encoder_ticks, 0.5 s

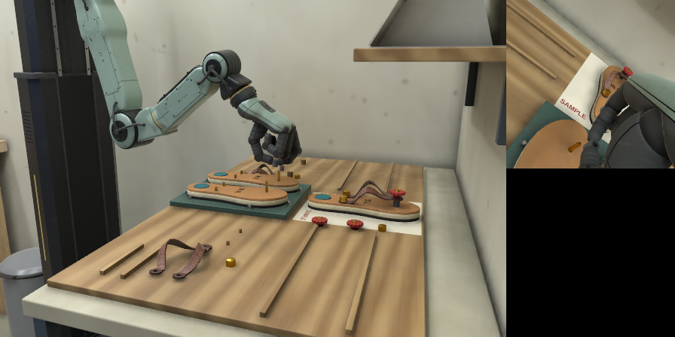R joints -9 10 116 6 -90 -9, 591 123 87, 0 0 -100, 94 34 0, 0, tips 23 43 128, 24 70 130, 8 54 75, -13 51 67. Torso joints 667. Base. Camera 1212 -689 343, -63 74 -25, 76 65 0
1945,2162,3367,2119,1029,1948,0,23,43,128,24,70,130,8,54,75,-13,51,67,667,0,0,2048

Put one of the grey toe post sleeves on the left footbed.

1933,2165,3356,2114,1041,1958,0,23,46,127,25,66,129,8,53,76,-13,50,68,667,0,0,2048
